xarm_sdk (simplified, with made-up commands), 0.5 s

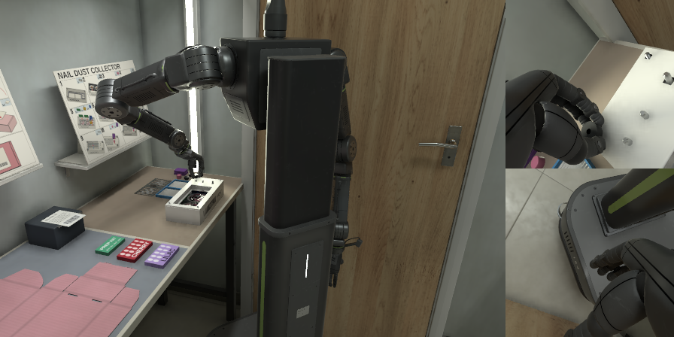R 0 -290 511, 28 -49 -82, -41 71 -57, 81, tips 13 -10 103, 18 89 104, 3 90 105, -11 90 102, -24 88 86. L 424 111 835, -1 0 -100, -44 90 0, 11, tips 10 -27 104, 20 -47 104, 5 -53 105, -8 -34 51, -17 -33 46. Base. Camera -882 588 1400, 81 -46 -36, -48 -88 2
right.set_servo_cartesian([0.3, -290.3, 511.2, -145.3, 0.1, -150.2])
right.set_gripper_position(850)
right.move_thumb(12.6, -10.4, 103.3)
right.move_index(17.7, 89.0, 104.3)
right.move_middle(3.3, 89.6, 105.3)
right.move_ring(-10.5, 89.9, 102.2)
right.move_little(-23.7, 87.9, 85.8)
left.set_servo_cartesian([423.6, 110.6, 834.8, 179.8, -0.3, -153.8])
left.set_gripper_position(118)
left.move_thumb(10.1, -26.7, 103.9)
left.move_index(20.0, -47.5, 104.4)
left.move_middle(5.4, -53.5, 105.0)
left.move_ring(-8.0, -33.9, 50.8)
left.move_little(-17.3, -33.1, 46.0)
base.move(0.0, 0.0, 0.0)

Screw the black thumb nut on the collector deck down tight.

right.set_servo_cartesian([-0.1, -290.9, 511.0, -145.3, 0.1, -150.2])
right.move_thumb(12.5, -10.3, 103.3)
left.set_servo_cartesian([427.5, 113.3, 836.7, 179.7, 0.1, -177.4])
left.set_gripper_position(0)
left.move_thumb(14.1, -35.8, 102.0)
left.move_index(18.9, -44.9, 103.5)
left.move_middle(4.4, -46.5, 103.2)
left.move_ring(-7.9, -33.8, 48.0)
left.move_little(-17.6, -34.2, 43.5)
base.move(-0.1, 0.0, 0.0)
